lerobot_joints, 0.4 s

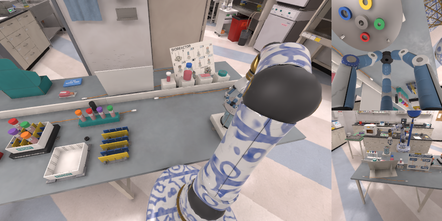R joints 46 13 1 93 8 74 -167, 391 -282 245, 10 9 -99, -50 87 3, 18, tips 0 -18 145, 16 8 146, -14 8 145. Torso joints 527. Base. Head -12 48. Camera 17 134 690, 66 -14 -74, -21 -98 0
{"j1.pos": 45.5, "j2.pos": 12.9, "j3.pos": 0.7, "j4.pos": 93.1, "j5.pos": 8.2, "j6.pos": 73.8, "j7.pos": -166.8, "grip.pos": 13, "thumb_x.pos": 0.0, "thumb_y.pos": -17.7, "thumb_z.pos": 145.3, "index_x.pos": 15.7, "index_y.pos": 8.1, "index_z.pos": 145.8, "middle_x.pos": -14.2, "middle_y.pos": 7.9, "middle_z.pos": 145.4, "t1.pos": 527.0, "forward.pos": 0.0, "left.pos": 0.0, "turn_left.pos": 0.0, "pan.pos": -12.0, "tilt.pos": 47.9}

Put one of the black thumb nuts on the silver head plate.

{"j1.pos": 46.4, "j2.pos": 13.5, "j3.pos": 0.3, "j4.pos": 92.7, "j5.pos": 7.7, "j6.pos": 73.8, "j7.pos": -168.6, "grip.pos": 3, "thumb_x.pos": 0.0, "thumb_y.pos": -6.5, "thumb_z.pos": 139.9, "index_x.pos": 0.7, "index_y.pos": -1.7, "index_z.pos": 136.8, "middle_x.pos": -1.4, "middle_y.pos": 2.3, "middle_z.pos": 139.2, "t1.pos": 527.0, "forward.pos": 0.0, "left.pos": 0.2, "turn_left.pos": 0.0, "pan.pos": -11.9, "tilt.pos": 47.9}
